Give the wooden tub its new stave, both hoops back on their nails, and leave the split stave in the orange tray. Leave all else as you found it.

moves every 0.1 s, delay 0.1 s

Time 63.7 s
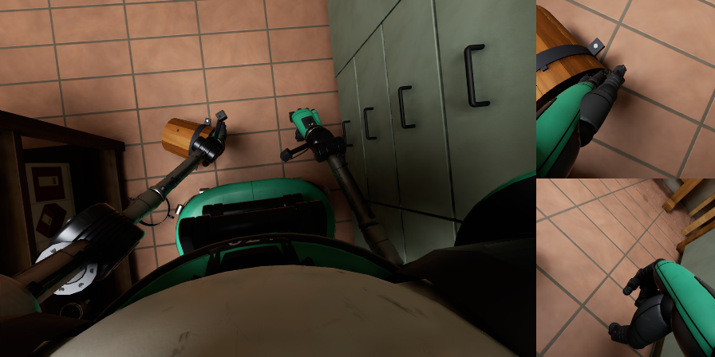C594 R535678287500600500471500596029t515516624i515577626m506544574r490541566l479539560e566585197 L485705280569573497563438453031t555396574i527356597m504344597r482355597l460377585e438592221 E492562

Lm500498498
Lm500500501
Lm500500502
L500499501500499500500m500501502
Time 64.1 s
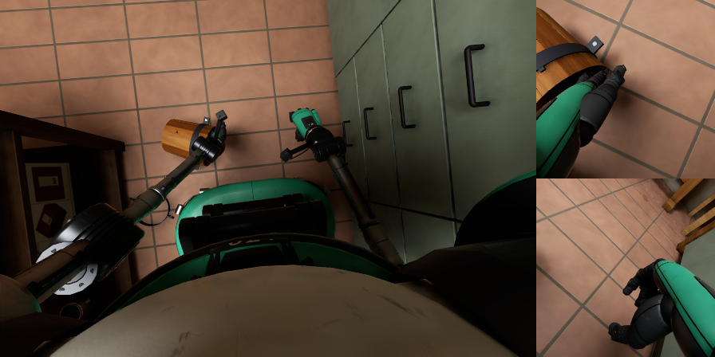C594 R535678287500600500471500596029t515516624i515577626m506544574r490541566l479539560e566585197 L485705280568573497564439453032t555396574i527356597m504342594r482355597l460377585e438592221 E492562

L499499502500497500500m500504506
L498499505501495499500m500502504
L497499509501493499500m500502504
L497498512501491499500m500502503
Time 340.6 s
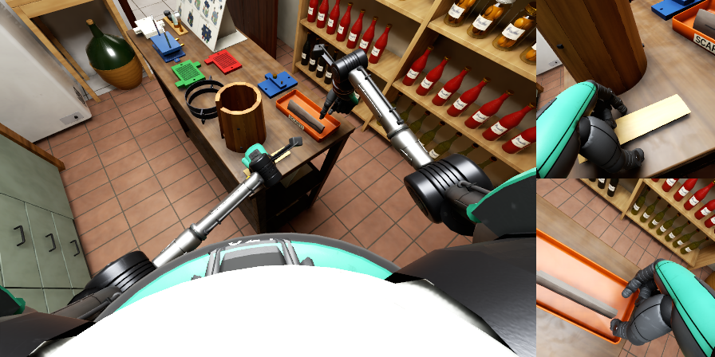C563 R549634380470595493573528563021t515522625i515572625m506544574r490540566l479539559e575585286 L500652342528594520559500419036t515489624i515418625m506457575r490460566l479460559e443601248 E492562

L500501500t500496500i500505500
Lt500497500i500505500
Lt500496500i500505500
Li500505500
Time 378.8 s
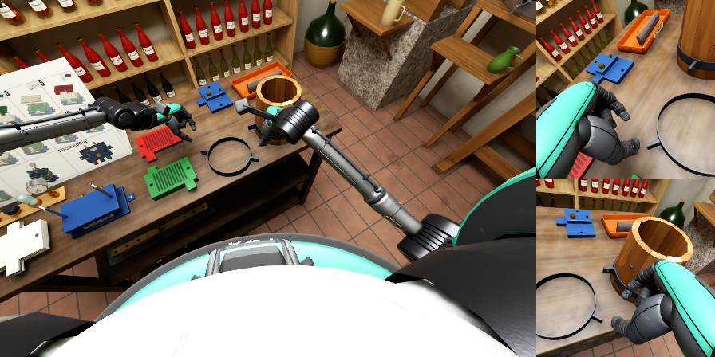C563 R496623344466594504514500599015t515526624i515569625m506543574r490541566l478539559e573598263 L441632356534594496486500401015t515474625i515431625m506457574r490460566l479461560e386549267 E492562

R500519500 L496500498499502500500
R500508500 L499500499
hold
hold
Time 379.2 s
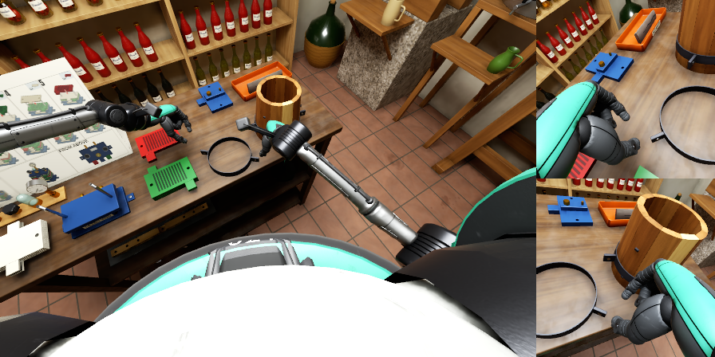C563 R497633344466594505517501599015t515526624i515569625m506543574r490541566l478539559e572599260 L438633355534594494482500402015t515474625i515431625m506457574r490460566l479461560e385549266 E492562

R500499500500501500500
hold
hold
R498506501 L503506499
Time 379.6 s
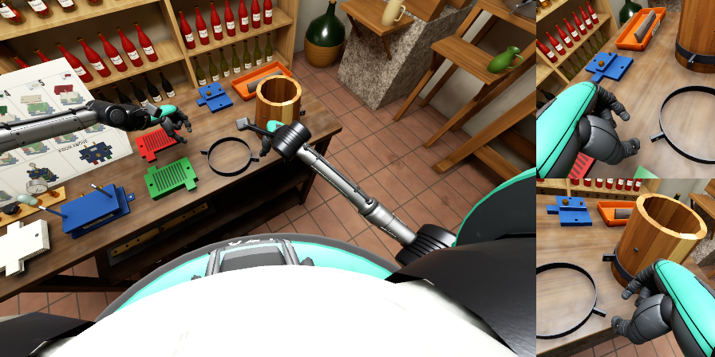C563 R497632344466594506518500598015t515526624i515569625m506543574r490541566l478539559e572600259 L438633355534594494482500402015t515474625i515431625m506457574r490460566l479461560e385549266 E492562

R495515502 L507515497
R490528504500499500500 L512528494e508509508
R486536504501499500500 L516536493501499500500
R486535504 L516536494
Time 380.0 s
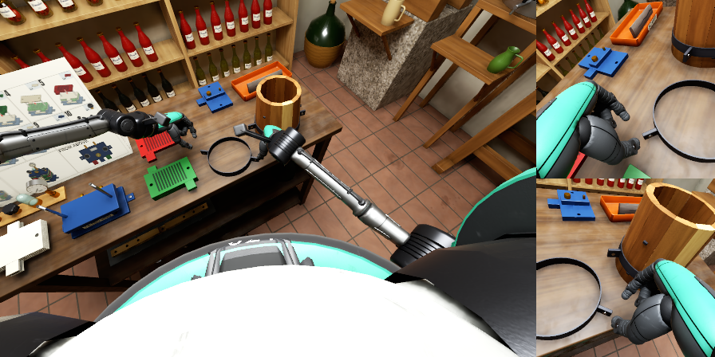C563 R494640345466594505517501599015t515526624i515569625m506543574r490541566l478539559e570600260 L441640353534594494482500402015t515474625i515431625m506457574r490460566l479461560e387551267 E492562

R489528502e490500502 L512529496
R493518501 L506519499
R496512500 L504511499
L502506499
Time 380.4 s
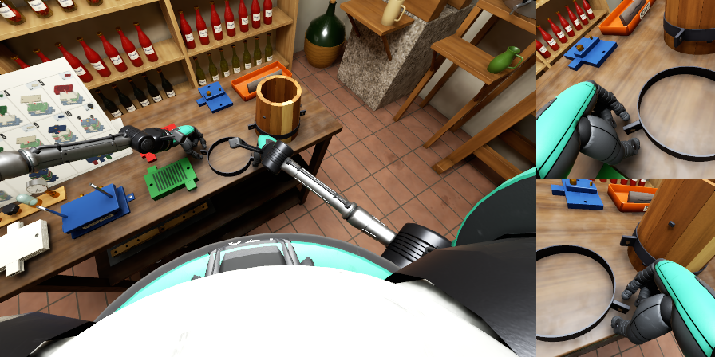C563 R490651346466594506517500599015t515526624i515569625m506543574r490541566l478539559e565601260 L446651352534594495483500401015t515474625i515431625m506457574r490460566l479461560e392557270 E492562

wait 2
R500500500
hold
Rt500504500i500496500 Lt501494500i500504500
hold
Rt500504500i500496500 Lt501494500
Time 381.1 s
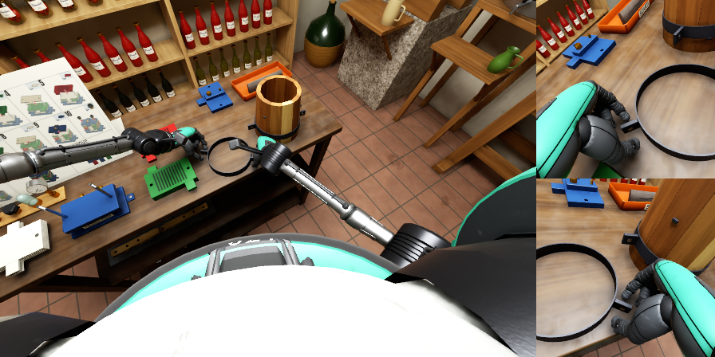C563 R489652346466594506517500599014t515526624i515568625m506543574r490541566l478539559e565601260 L446652352534594495483501401014t515474625i515432625m506457574r490460566l479461560e392558270 E492562

Rt500504500i500495500 Lt500495500i500504500
Lt500495500i500504500
Rt500503500i500495500 Lt499495500i500504500
Rt500503500i501495500 Lt499495500i500504500
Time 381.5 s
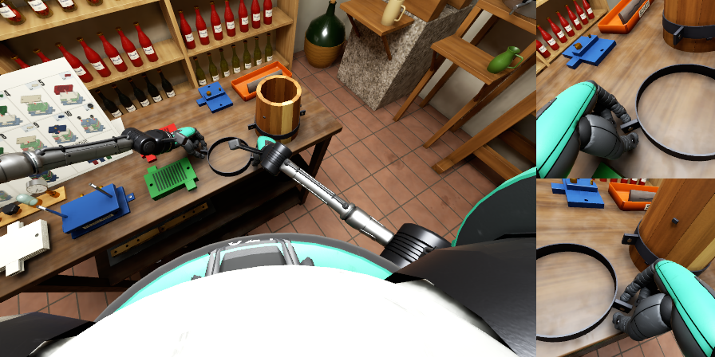C563 R489652346466594506517500599007t515531624i515562625m506543574r490541566l478539559e565601260 L446652352534594495483501401004t515466625i515437625m506457574r490460566l479461560e392558270 E492562

Rt500503500i501495500 Lt500495499i501504500
Rt500503500i501495500 Lt500495500i500505500
Rt500504500i500495500 Lt500495500i500499500
Rt500504500i500497500 Lt500499500i500501500
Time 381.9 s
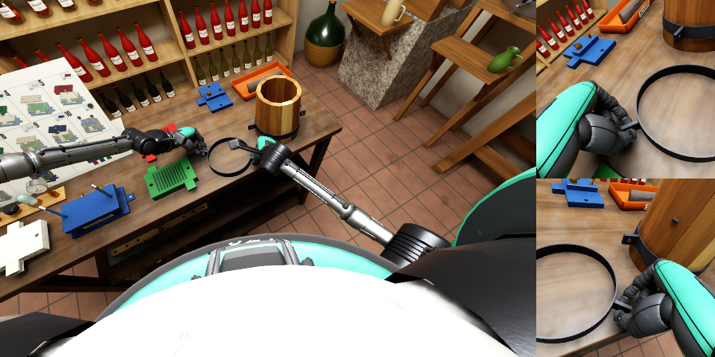C563 R489652346466594506517500599001t515535624i516557626m506543574r490541566l478539559e564601260 L446652352534594495483501401000t515461624i516441626m506457574r490460566l479461560e392558270 E492562

Rt500504500i500500499 Lt501494497i501507497m500500499r500500499l500500499
Rt500502499i501495498 Lt501488495i502515495m500500497r500500497l500500497
Rt501509497i502488496m500500498r500500498l501500498 Lt502483492i503519492l501500497
Rt501515494i503481493m500500497r500500497 Li503517493m500500497r500500497
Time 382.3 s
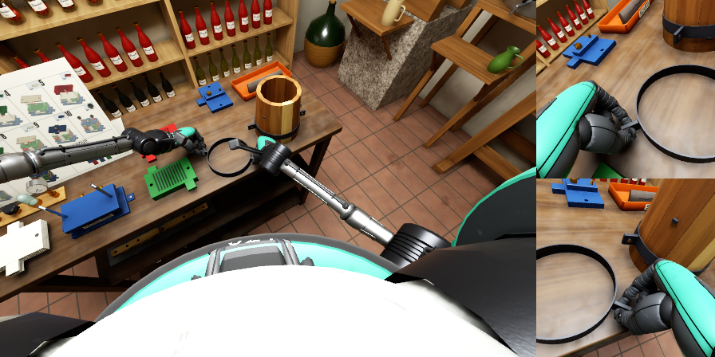C563 R489652346466594506517500599000t515537624i516556625m506543574r490541566l478539559e565601260 L446652352534594495483500401000t515459624i516443625m506456573r490460565l479461559e392558270 E492562

Rt502517493i504481492m500500497l501500497 Lt502483493m500500497r500500497l501499497
Rt502518493m500500497r500500497 Li503516494m500500497
Rm500500497r500500497l501500498 Lm500500497r500500497
Ri503483493m500500497l500500498 L500499500m500500497r500500497l500500498
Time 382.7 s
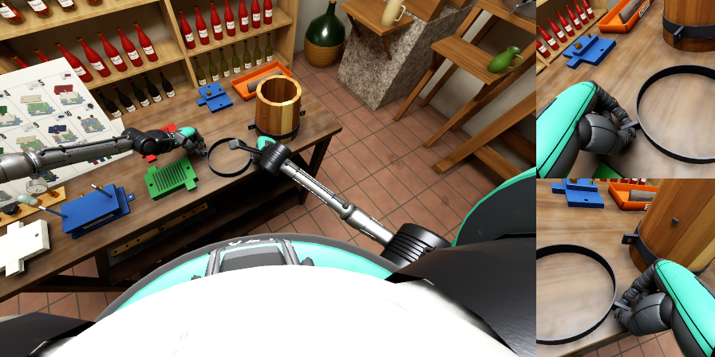C563 R489652346466594506517500599000t515538624i516553625m506544571r490540563l479539557e565601260 L446652352534594495483500401000t515459624i516444625m506456569r490460561l479460555e392558270 E492562

Rm500500497r500500497l500500498
Lm500500497r500499497l500500498
Rm500500497r500501497l500501498 L501498500
R499495500 L501494500m500500497l500499499
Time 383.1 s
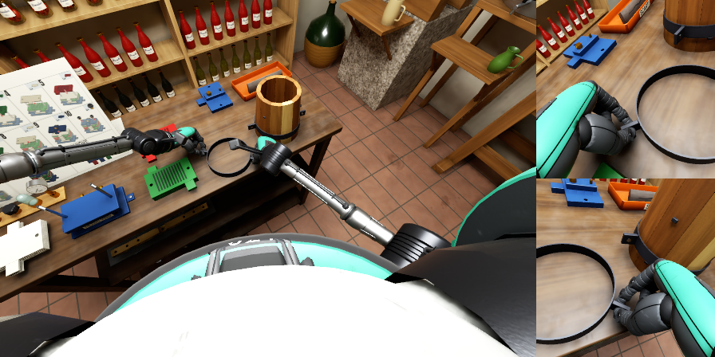C563 R490652346466594506517500599000t517538624i522553626m506544567r490540560l479539554e565601260 L446652352534594495483500401000t515459624i517444625m506456566r491460559l479460553e392558270 E492562

R499489500i498482492m500500497r500501498l500501498 L501489500m500499498r499499499l500499499
R500479500 L502480499
R501470500500499500500t501518493m500501498r500501498l500501498 L503471498500499500500
R504460501500497500500t504518493i503483493 L504460496499497500500m500500499r500499499l500499499
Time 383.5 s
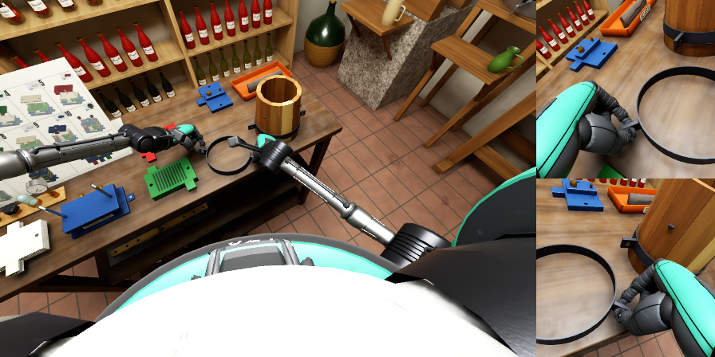C563 R489648346466594506517500599000t515538624i516553625m506544564r490541558l478541552e565601260 L446648352534594495483501401000t515459624i517443625m506455563r490459557l479459552e391556269 E492562

R506453502500494500500 L506453493499495500500
R508448503500493500500e515493515 L508448492500494500500
R508446503500493500500i499482491r499501499e514491518 L510447490500494499500e486482486
R508446502499492500500 L511446491500494499500e488481488
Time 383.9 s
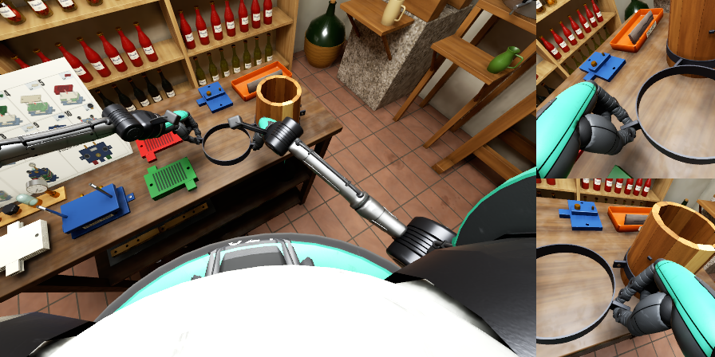C563 R492630347466594504511499599000t518537624i523553626m506545563r490542556l478541551e569599264 L448630350533594497490500401000t515459624i517443625m506455563r490458556l478458551e384550263 E492562

R508445503499492500500 L511446491499493499500e490482490
R508446504500492500500t504518493i503484493 L510447491499493500500e492483492
R508447504500492500500 L510448491499493500500
R510451506500492500500 L512451494500493500500
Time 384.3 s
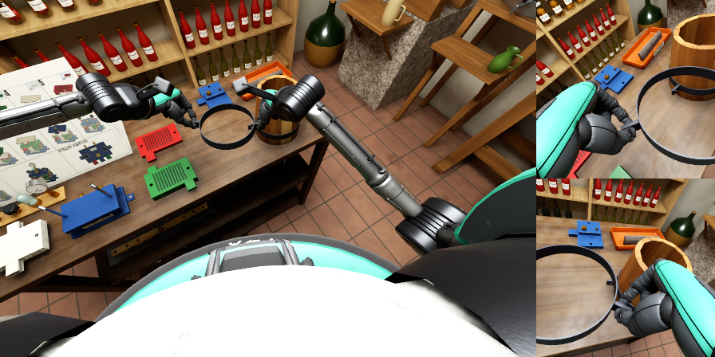C563 R495608348466594501501500600000t515538624i516553625m506545563r490543556l478541551e573595271 L451609346534594500500501400000t515459624i517443625m506455563r490458556l478458551e380543259 E492562

R512458510499493500500 L514458497500493499500
R515469516499493500500 L519470503499494499500
R519479522500493500500 L522481510499494499500
R523492529500493501500 L527493518499494500500
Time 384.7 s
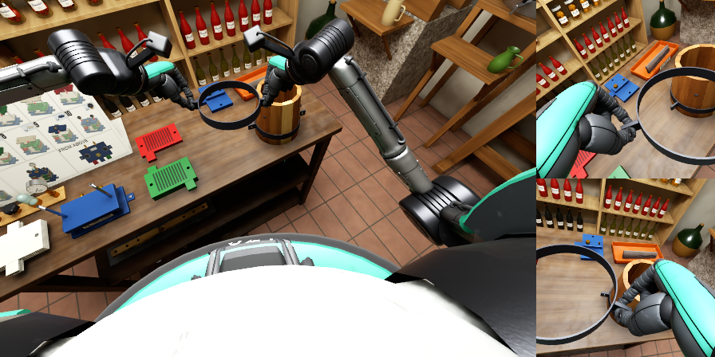C563 R500592351466594497491500600000t515538624i517553625m506545563r490543556l478541551e575590280 L456592345534594504510501400000t515459624i517443625m506455563r490458556l478458551e380539260 E492562

R526502535500493501500 L530503523500493500500e524504535
R529512539500493500500 L533512527500493500500e530508538
R530517541500493500500 L535517530500493500500e534509538
R531521543500493500500 L536521532500493500500
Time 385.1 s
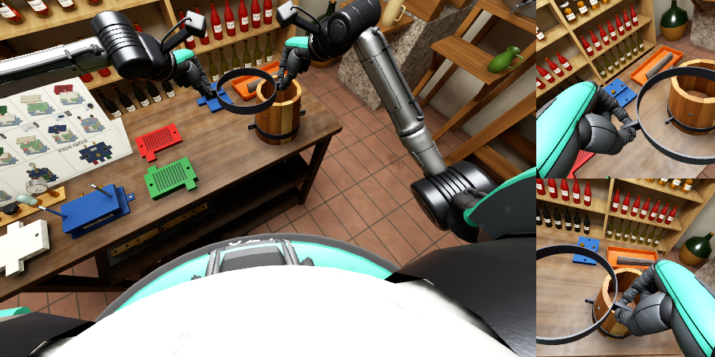C563 R510591364466594493481500598000t515538624i517553625m506545563r490543556l478541551e578585284 L467592354533594507520501402000t515459624i517443625m506455563r490458556l478458551e388541272 E492562

R531520543501493500500 L536521532500493500500
R530520542501493500500 L535521531500493500500
R528518538501494500500 L533519529501494500500
R521514529501496500500 L526515522501495500500
